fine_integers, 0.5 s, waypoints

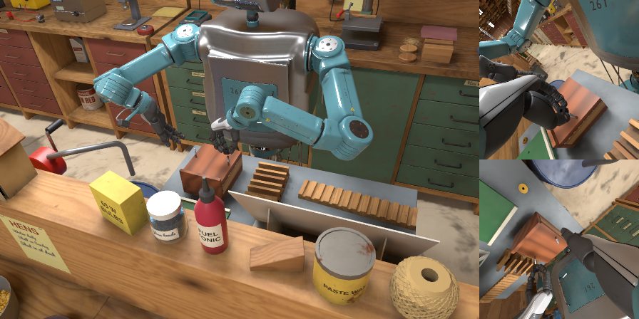R 406 -94 215, -19 93 -31, -46 -37 -81, 29, tips 55 104 74, 27 144 97, 4 153 102. L 369 14 145, 0 0 -100, 20 98 0, 13, tips 16 -33 124, 24 -59 125, 6 -62 125. Base. Camera 1152 414 835, -70 -32 -64, -37 93 -6
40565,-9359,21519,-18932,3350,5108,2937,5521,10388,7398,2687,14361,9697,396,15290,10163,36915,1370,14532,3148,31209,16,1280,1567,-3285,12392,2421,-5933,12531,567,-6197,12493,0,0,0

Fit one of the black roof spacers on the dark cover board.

40568,-9360,21520,-18932,3351,5106,2974,5525,10384,7401,2670,14300,9755,369,15351,10222,36864,1641,13396,3150,31210,17,0,1568,-3903,12182,2327,-5531,12344,666,-5802,12294,-15,26,-1
